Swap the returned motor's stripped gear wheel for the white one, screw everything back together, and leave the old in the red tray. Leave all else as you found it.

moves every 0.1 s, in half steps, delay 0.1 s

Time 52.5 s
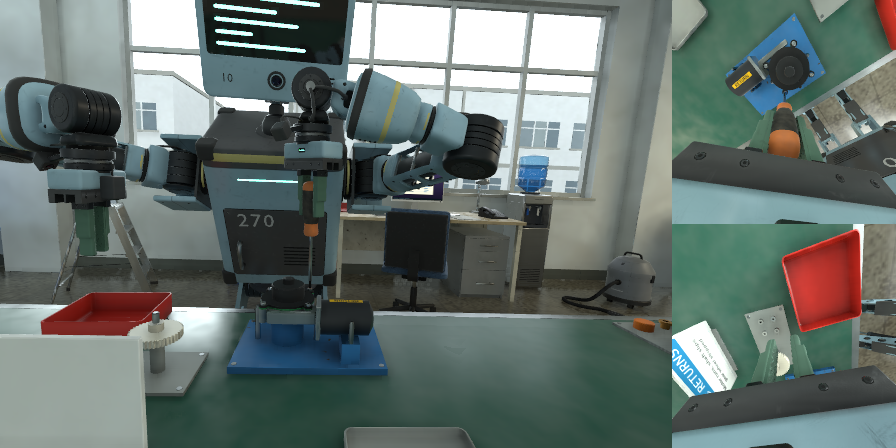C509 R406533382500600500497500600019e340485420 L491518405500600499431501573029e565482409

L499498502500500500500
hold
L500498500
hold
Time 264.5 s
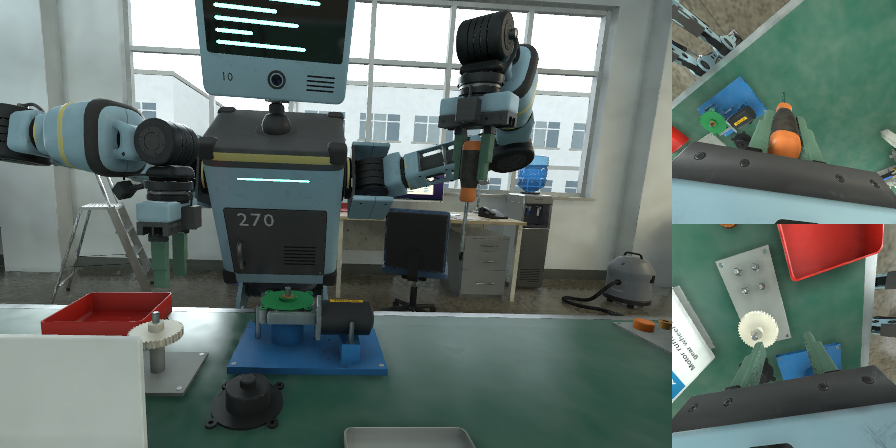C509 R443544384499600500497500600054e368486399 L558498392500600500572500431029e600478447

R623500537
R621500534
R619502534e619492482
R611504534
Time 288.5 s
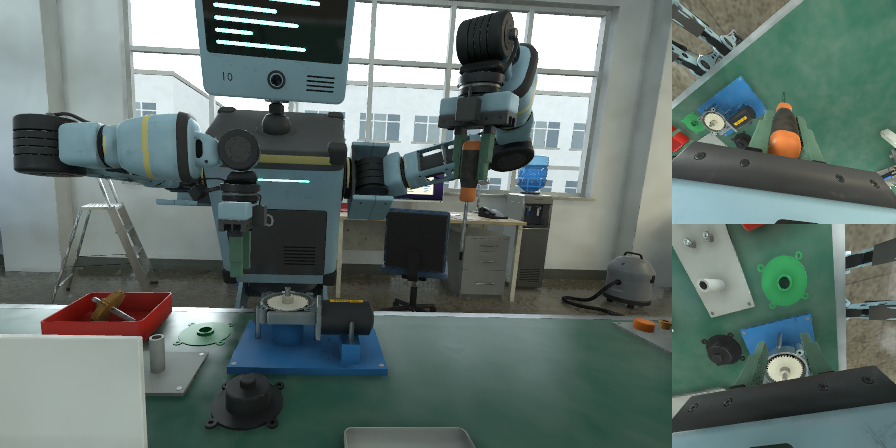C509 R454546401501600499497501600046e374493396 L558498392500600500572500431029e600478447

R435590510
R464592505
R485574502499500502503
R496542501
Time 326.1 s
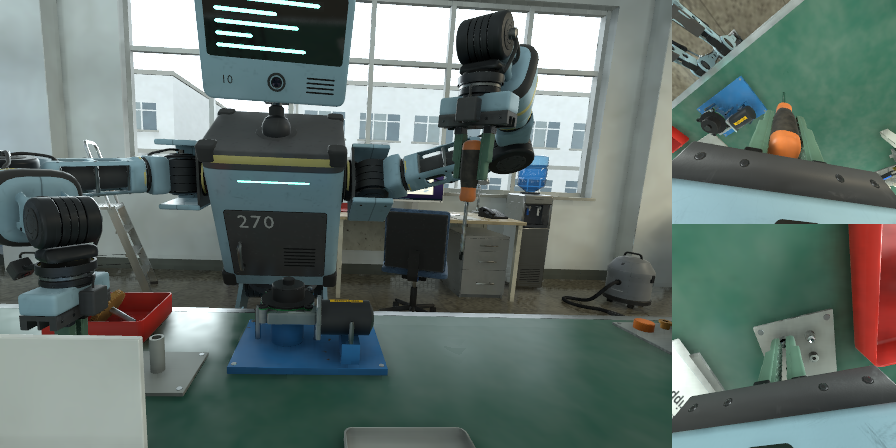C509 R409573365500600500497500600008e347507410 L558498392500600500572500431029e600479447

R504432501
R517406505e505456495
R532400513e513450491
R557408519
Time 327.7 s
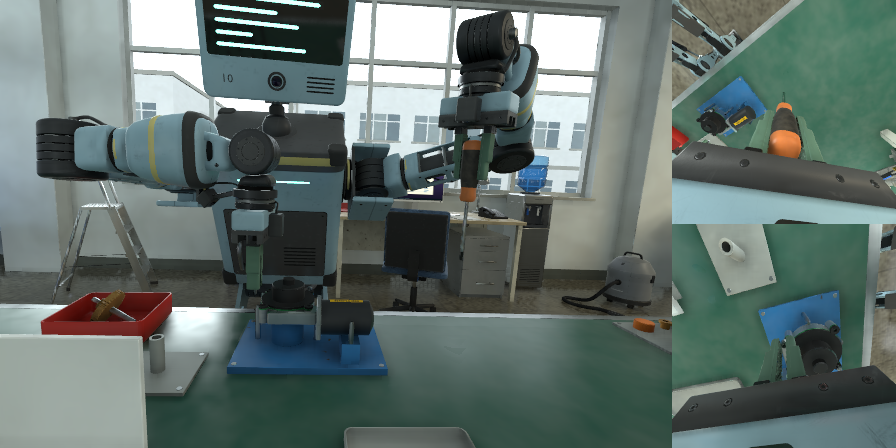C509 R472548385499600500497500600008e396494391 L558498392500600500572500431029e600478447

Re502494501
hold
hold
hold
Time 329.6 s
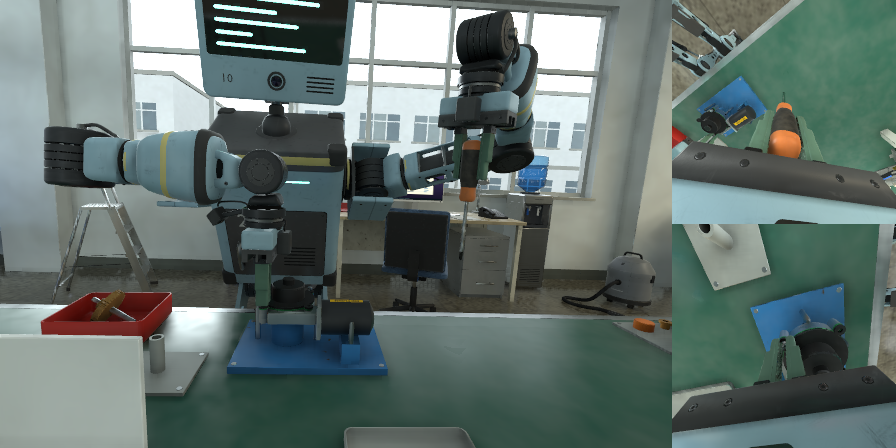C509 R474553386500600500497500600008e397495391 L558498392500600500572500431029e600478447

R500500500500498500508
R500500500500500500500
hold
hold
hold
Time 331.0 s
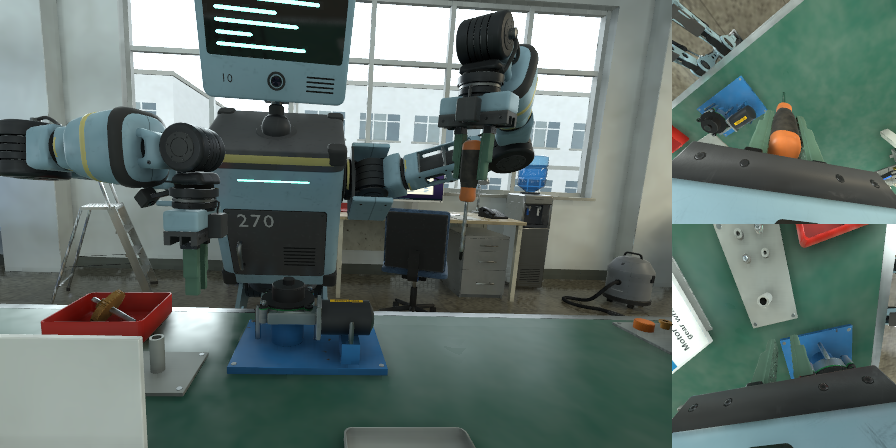C509 R443546374500600500496500600019e367494398 L558498392500600500572500431029e600478447

R393530459e426512538
R410562466
R432586474
R460588485
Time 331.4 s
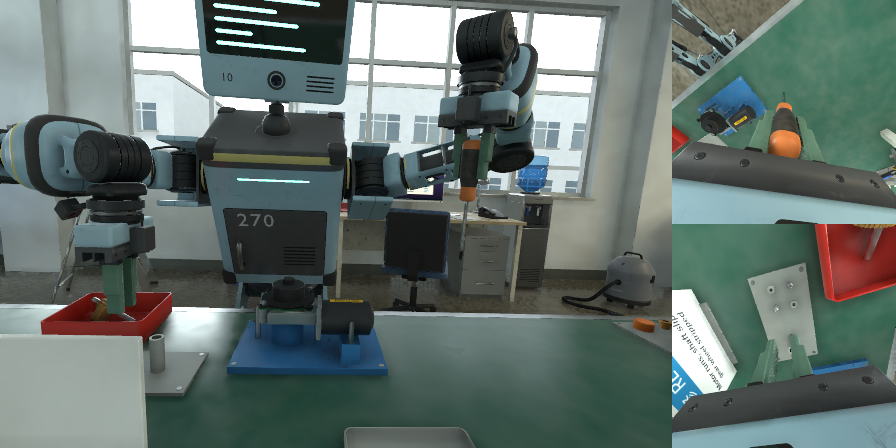C509 R423553367500600500496500600019e356497404 L558498392500600500572500431029e600478447

R483572493
R496542499
hold
hold
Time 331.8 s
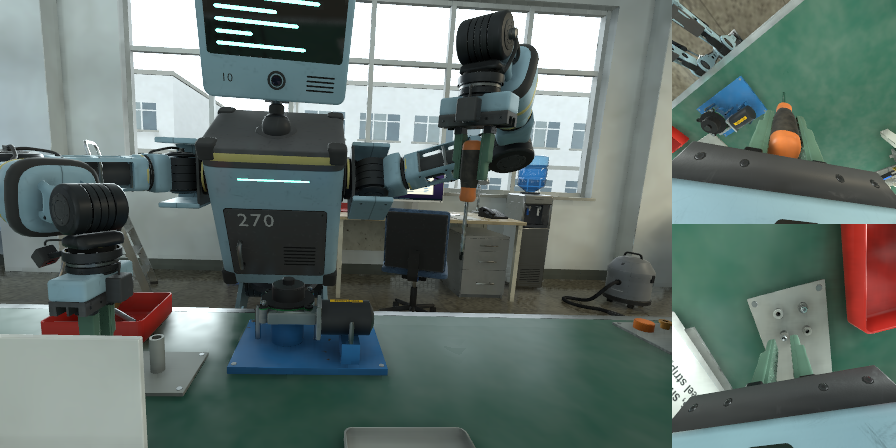C509 R418568365500600500496500600019e353505406 L558498392500600500572500431029e600478447

hold
hold
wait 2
R501518498500500500497
R501532498
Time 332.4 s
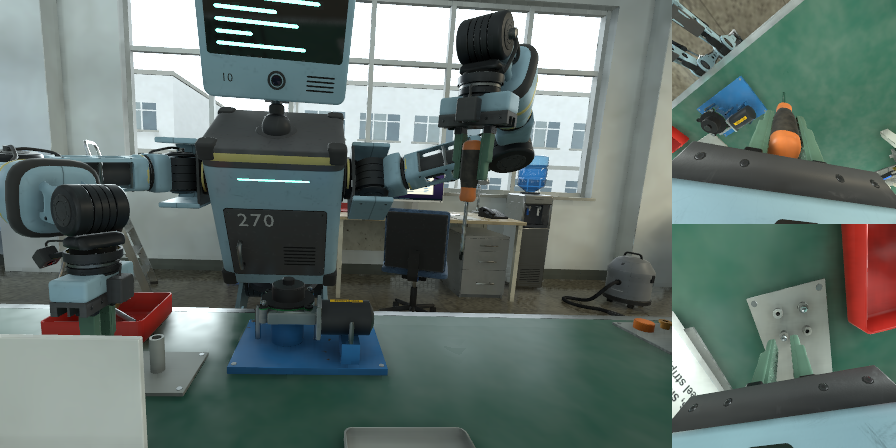C509 R418568365500600500496500600017e353505406 L558498392500600500572500431029e600478447

R500526500
hold
hold
hold
hold
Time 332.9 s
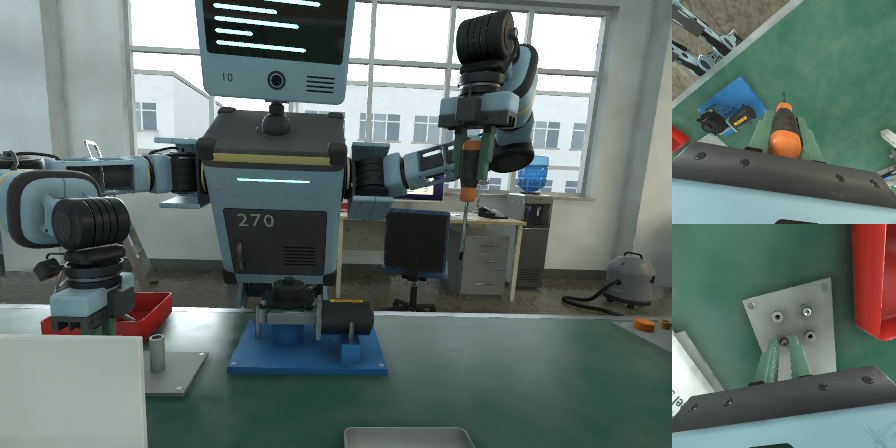C509 R418573365500600500496500600016e354507406 L558498392500600500572500431029e600478447

hold
R500500500501500498484
hold
hold
hold
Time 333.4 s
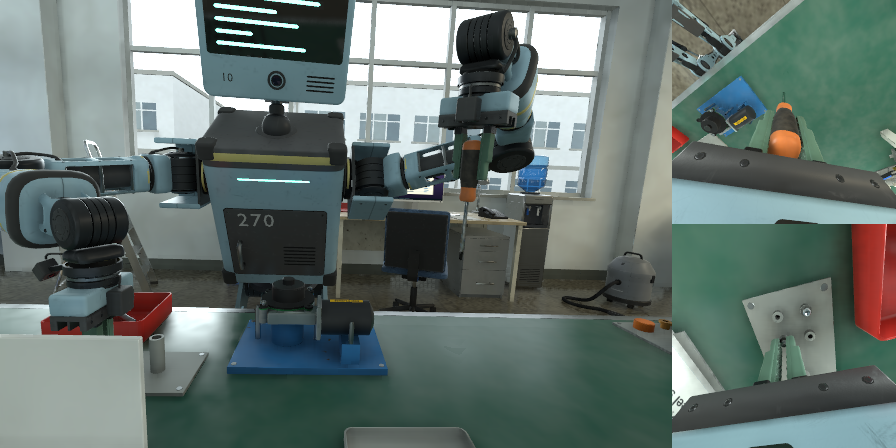C509 R418573365501600500496500600008e353507406 L558498392500600500572500431029e600478447

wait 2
R500462500
R504424501
R515396504e503448497
R528388510e518444488
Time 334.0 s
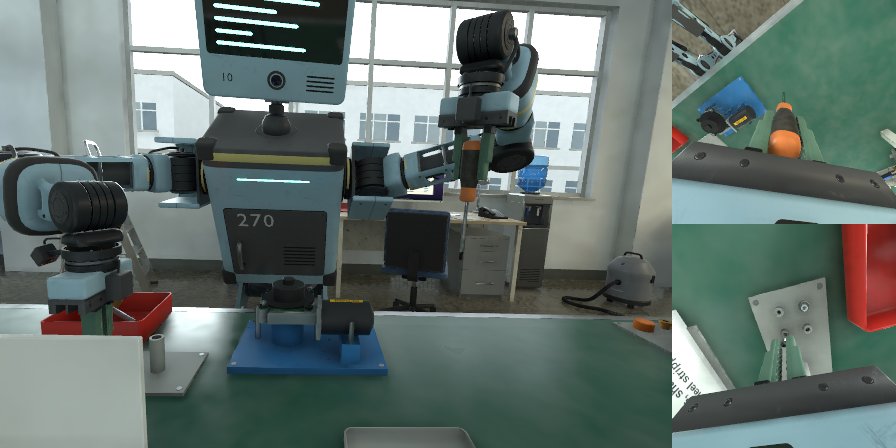C509 R418565365501600500496500600008e353504406 L558498392500600500572500431029e600478447

R554394514e537446479
R577414522
R598442528
R613474534
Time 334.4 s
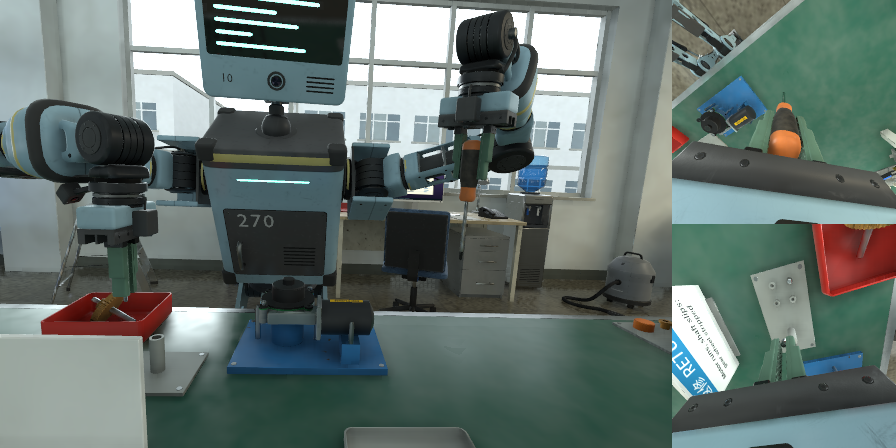C509 R432541369500600500496500600008e364491400 L558498392500600500572500431029e600478447

R621490534
R621498534
R621500534e604488476
R621502534
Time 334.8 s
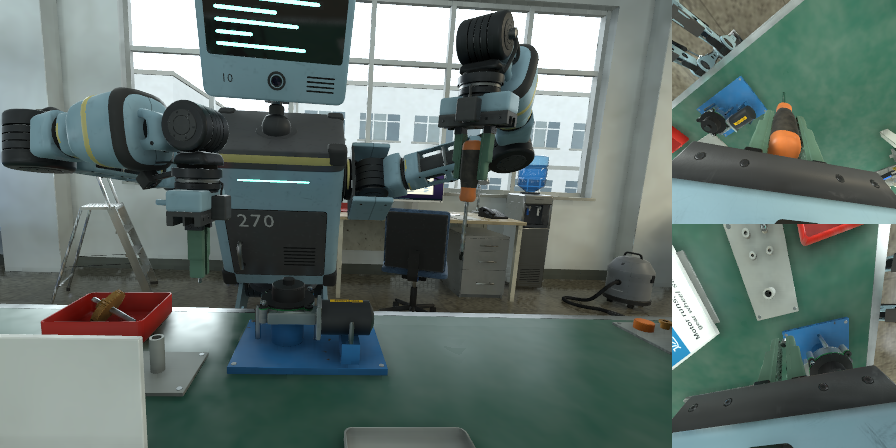C509 R458539377500600501496499600008e386489393 L558498392500600500572500431029e600478447

R621502534
R617506535
R604518530498502499500
R581530523
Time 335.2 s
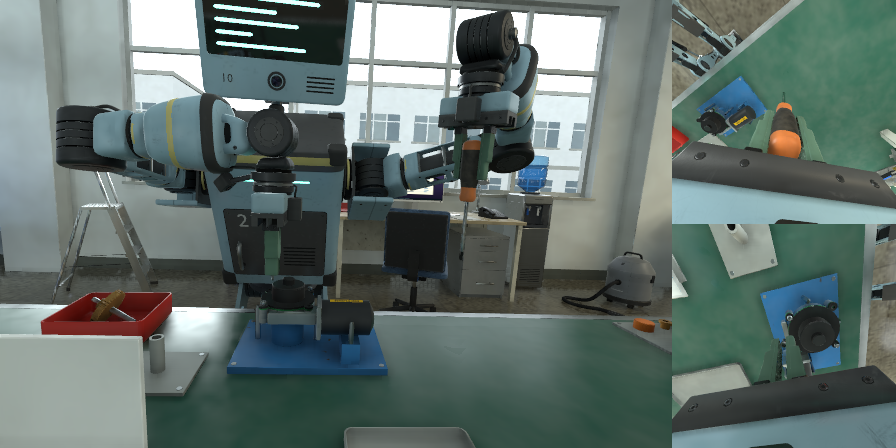C509 R481539383500600501496499600008e405488392 L558498392500600500572500431029e600478447

R546542514
R515548504
R501532498
hold
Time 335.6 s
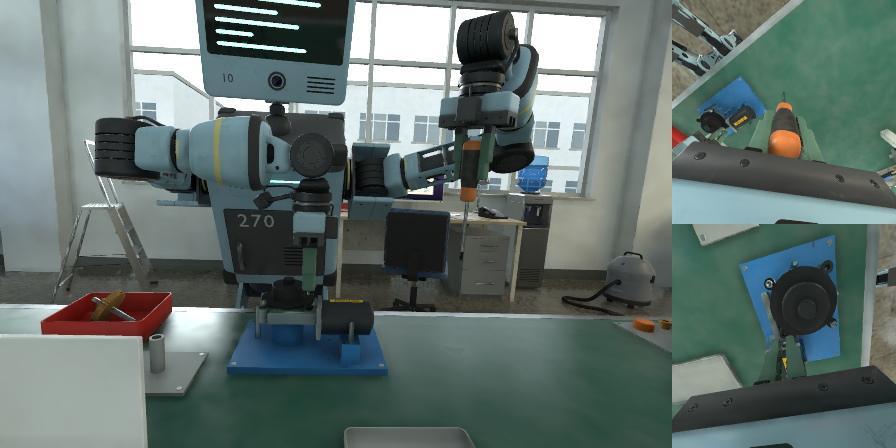C509 R493549387500600500497500600008e416493392 L558498392500600500572500431029e600478447

hold
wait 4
R501502502
R503506503500498500500
R503508503
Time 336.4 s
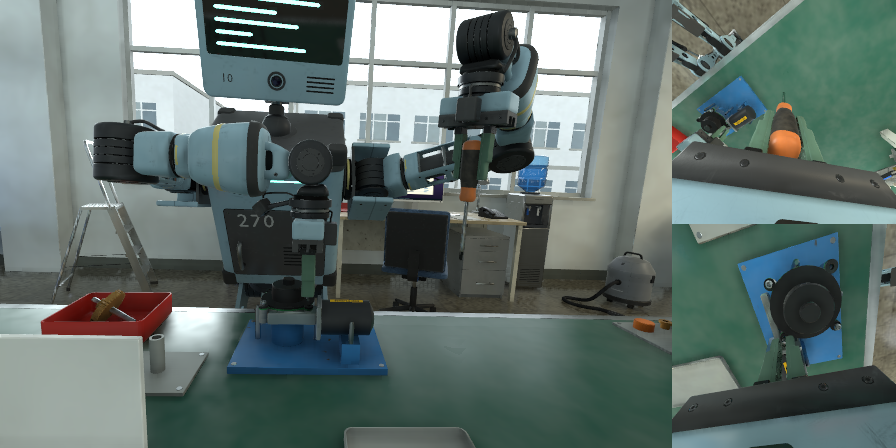C509 R493549387500600500497500600008e416493392 L558498392500600500572500431029e600478447

R501510502
R500510500
R500510500
R500512500
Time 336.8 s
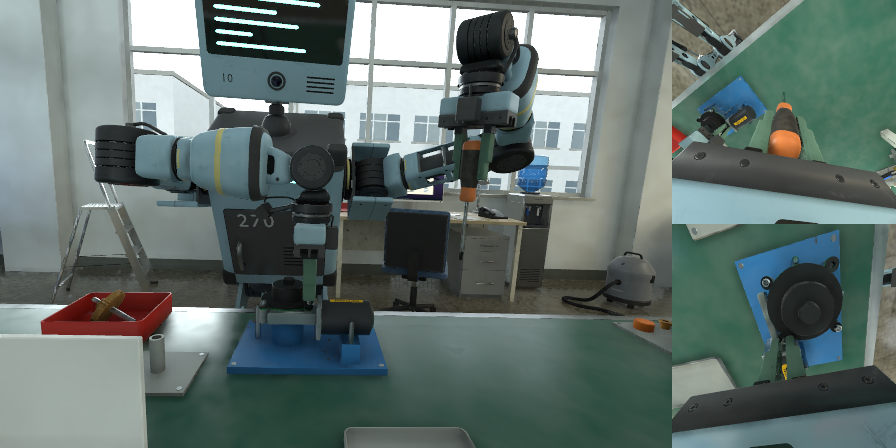C509 R493551387500600500496500600008e416494392 L558498392500600500572500431029e600478447

R500512500
R500510500
hold
hold
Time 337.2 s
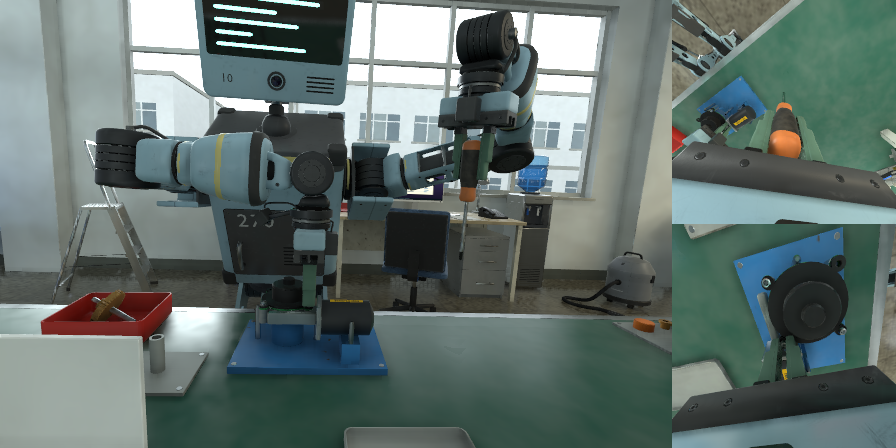C509 R493553387500600499496501600008e416495392 L558498392500600500572500431029e600478447

R499500502
R499500502502500501510
R499500502502500501508
hold
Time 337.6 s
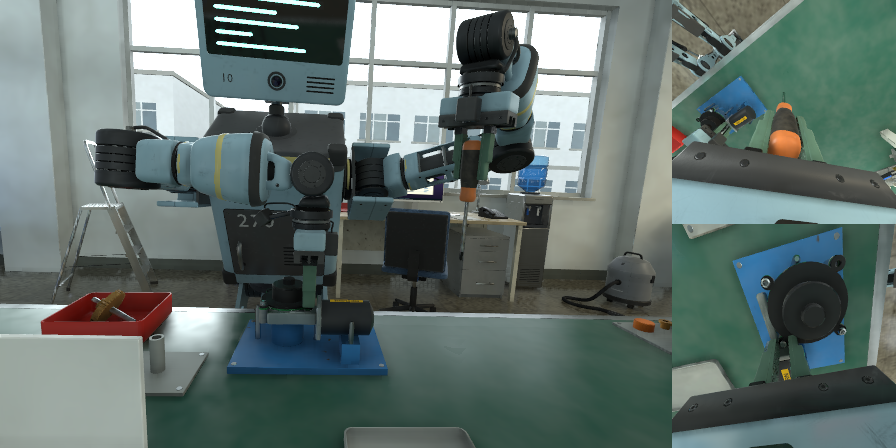C509 R493553387500600500496500600017e416496392 L558498392500600500572500431029e600478447

hold
hold
hold
R494470498
R484442498
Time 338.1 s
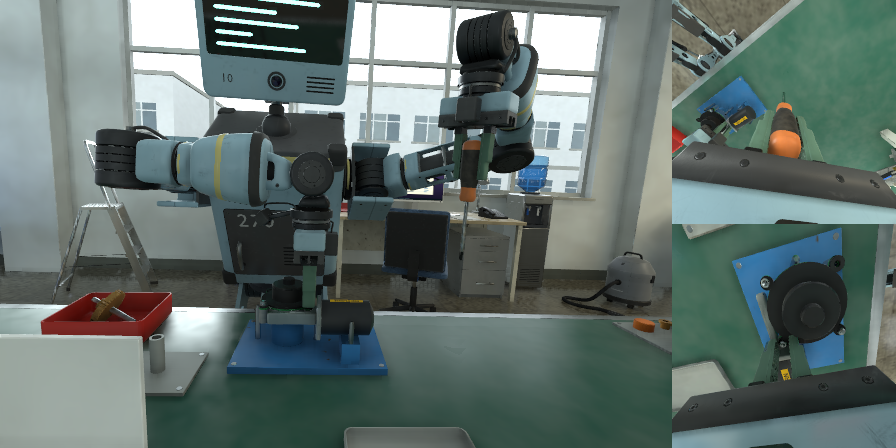C509 R493551387500600500496500600016e416494392 L558498392500600500572500431029e600478447

R448440492
R409456486e410472495
R385476480e386480499
R377490480500500500503e381496506
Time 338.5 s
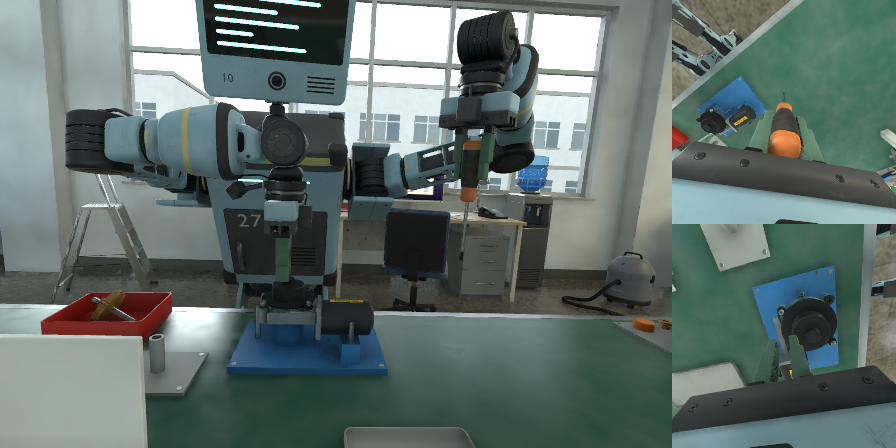C509 R479541385500600500496500600016e405489392 L558498392500600500572500431029e600478447

R375498481e379508513
R377500482e384504523
R375502479
R375500479
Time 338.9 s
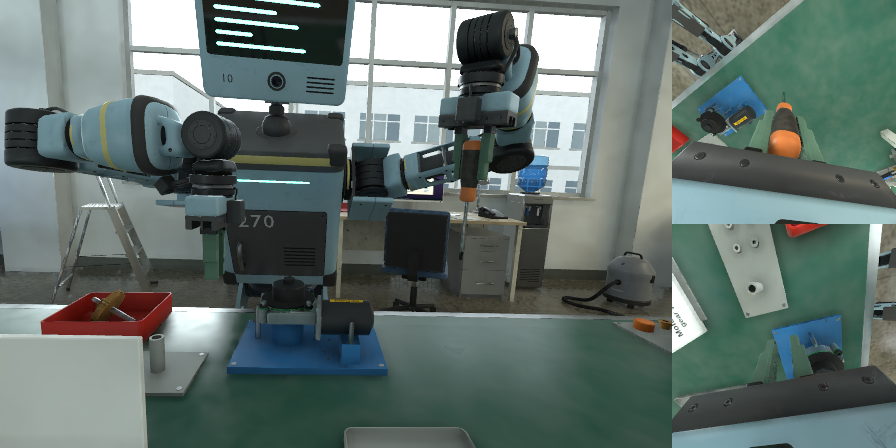C509 R452541381501600499496501600019e379489395 L558498392500600500572500431029e600479447

R377502480502500501500
R379506480
R385526482
R394552484
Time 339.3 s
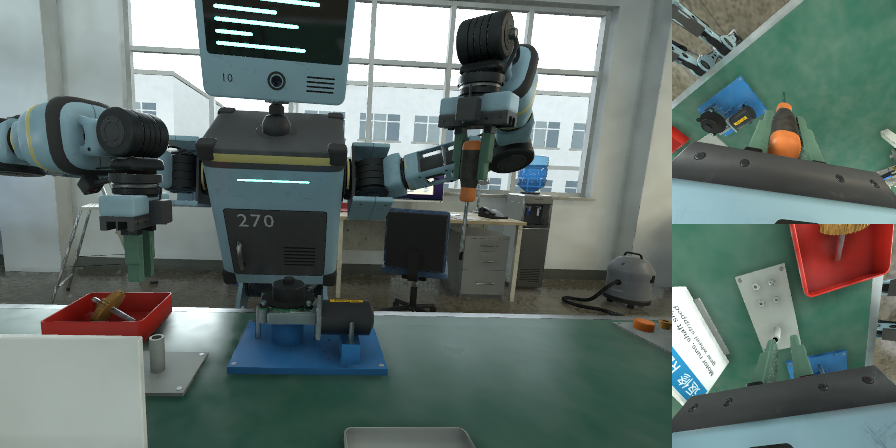C509 R422543376501600500496500600019e351494407 L558498392500600500572500431029e600478447

R419582487e448534540
R447600490e468536527
R470596494
R488578497
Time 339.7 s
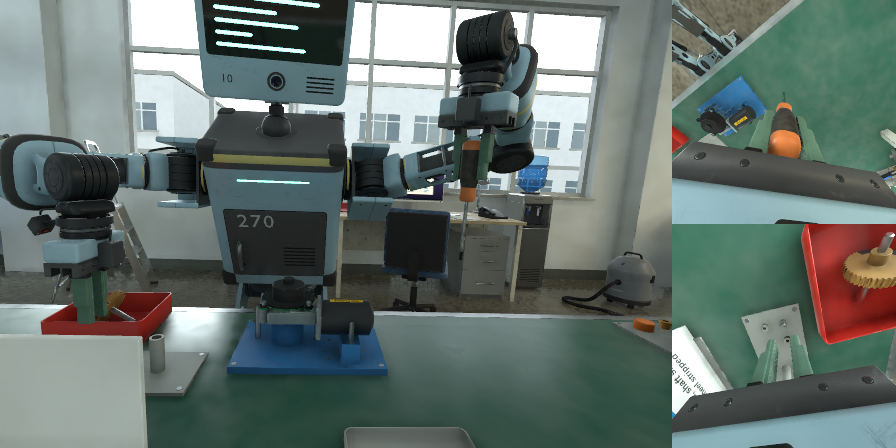C509 R409563374500600500496500600019e343502414 L558498392500600500572500431029e600478447

R498544499
R500514500
hold
hold
hold
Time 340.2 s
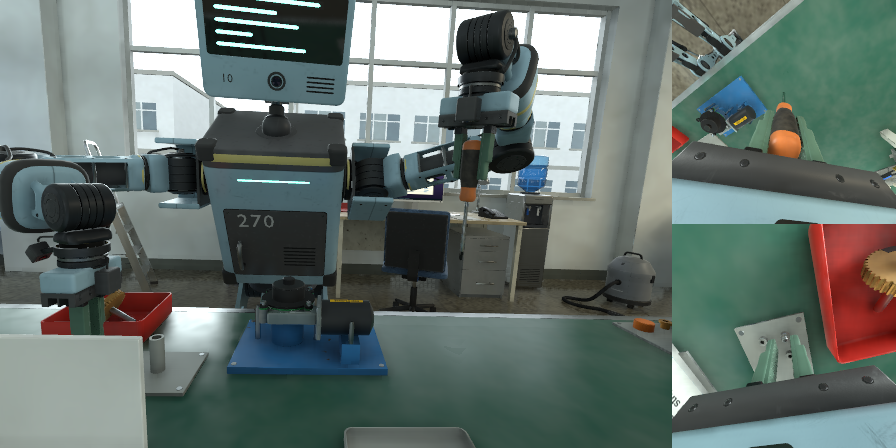C509 R408568374500600500496500600019e343504414 L558498392500600500572500431029e600478447

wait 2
R502516501500500500497
R502532501
R501526502
hold
